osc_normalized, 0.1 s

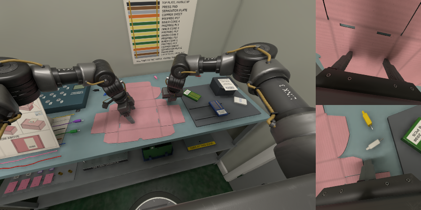R 636 -179 18, 34 1 -94, -4 -100 -2, 0. L 563 50 17, -2 -26 -97, 100 -6 0, 90. Base. Head -10 47. Camera 125 -16 540, 67 -12 -73, -17 -98 0

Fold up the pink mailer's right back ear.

[0.002, 0.016, -0.001, 0.000, 0.000, 0.000, 1.00, 0.000, 0.000, 0.000, 0.000, 0.000, 0.000, -0.64, 0.000, 0.000, 0.000, 0.000, 0.000]
